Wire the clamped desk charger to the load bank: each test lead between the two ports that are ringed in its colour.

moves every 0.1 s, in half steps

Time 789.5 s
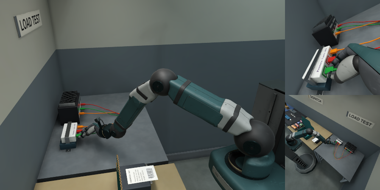C525 R421663475409538484490517598002t509535624i516560626m507545563e519572427

hold
hold
R488500492
R488496492
hold
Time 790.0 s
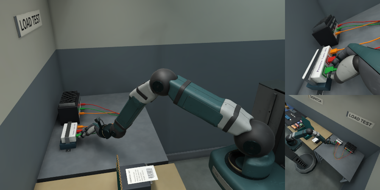C525 R421663475409538484490517598002t509535624i516560626m507545563e519572427

hold
R488500492
R488502492
hold
R488502492
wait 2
R496502495t509532485i507464481m500500501
R501502497500500500500t507516494i503481492m500498503
R503500497t506496500i500501498m499497507
R503498497t505489501i499509499m499499510
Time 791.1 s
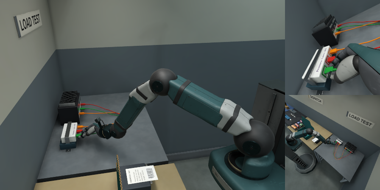C525 R421663474409538484490517598003t511534624i515561626m507543566e519572427

R510492498502500499500t505489500i500510499m499501509
R521482502t503490501i500509500m500502506
R527470506500502500500t501496500i500505500m500501503
R528458505500502500500t499500500i499500500m500500501
R537450503503502497500i500498500m500500499
